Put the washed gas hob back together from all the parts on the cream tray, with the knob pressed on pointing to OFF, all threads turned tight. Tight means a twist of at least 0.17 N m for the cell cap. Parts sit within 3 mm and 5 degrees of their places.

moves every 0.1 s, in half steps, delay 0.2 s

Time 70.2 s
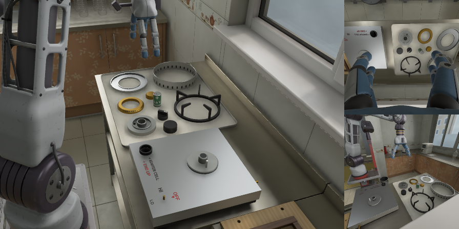C536 R481603487500600500467500594126t518426647i518574647m482574647r482426647e448524400

hold
B500502504
B500507515
B500514529
B501522543
B502528555
B503532565
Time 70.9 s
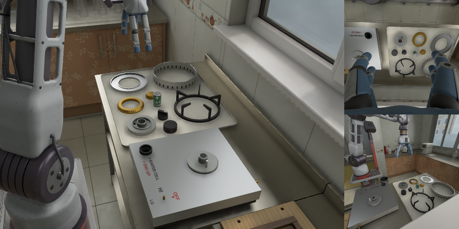C536 R467603501500600500459500591126t518426647i518574647m482574647r482426647e441524411

B504534571
B506536573
B509535572
B510533569
B510529562
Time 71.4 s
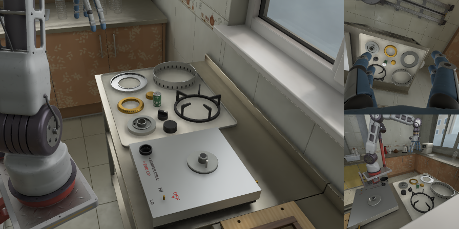C536 R418603541501600500437500578126t518426647i518574647m482574647r482426647e415524447

B510524553
B509518541
B506511527
B503505512
hold
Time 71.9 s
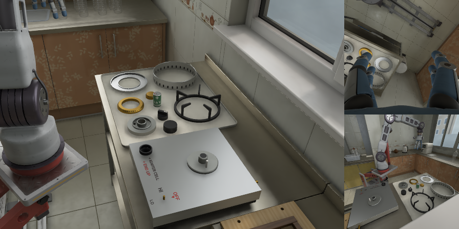C536 R381603561501600500424500565126t518426647i518574647m482574647r482426647e395524469

hold
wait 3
Rt500499499i500501499m500501499r500499499
Rt500493496i500508496m500508496r500492496
Rt500483490i500517491m500517491r500482491
Rt500477484i500524485m500524485r500476485
